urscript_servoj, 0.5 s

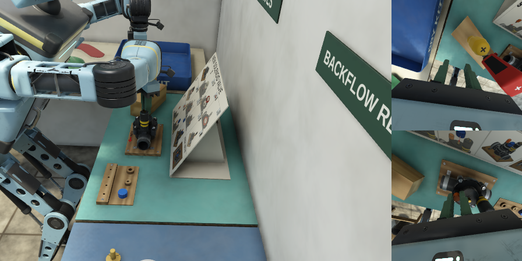R joints 127 16 -96 107 94 -84 57, 425 -11 108, 0 0 -100, 56 -83 0, 15. L joints 126 64 -80 136 -77 99 -93, 359 257 183, 0 0 -100, 24 -97 0, 37. Torso joints 362. Base. Camera 580 -1047 703, 2 84 -54, 100 3 8
servoj([2.2120, 0.2847, -1.6792, 1.8759, 1.6493, -1.4676, 0.9869]) # right
rq_move(220) # right
servoj([2.2036, 1.1153, -1.3876, 2.3686, -1.3365, 1.7311, -1.6185]) # left
rq_move(170) # left
set_torso([0.362])
set_base([0.000, 0.000, 0.0000])

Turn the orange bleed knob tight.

servoj([2.2187, 0.2841, -1.6919, 1.8744, 1.6554, -1.4550, 1.3095]) # right
rq_move(237) # right
servoj([2.1996, 1.1153, -1.3906, 2.3688, -1.3408, 1.7285, -1.6193]) # left
set_torso([0.363])
set_base([0.000, 0.000, 0.0001])
